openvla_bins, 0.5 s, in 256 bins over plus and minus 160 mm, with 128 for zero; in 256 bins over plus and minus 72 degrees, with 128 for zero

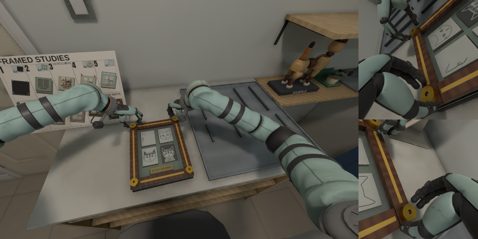R -17 -10 600, -2 64 76, -70 -56 45, 32, tips 12 17 104, 20 61 105, 5 61 105. L -192 18 571, -3 64 77, -87 36 -33, 32, tips 13 -17 105, 20 -62 105, 5 -62 105. Base. Head -12 42. Camera 512, 3 -64 -76

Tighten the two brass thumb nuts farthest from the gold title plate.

127 132 128 128 128 129 57 128 134 128 128 122 127 128 121 128 127 132 129 128 129 128 53 128 121 128 128 136 128 128 134 128 128 128 128 128 128
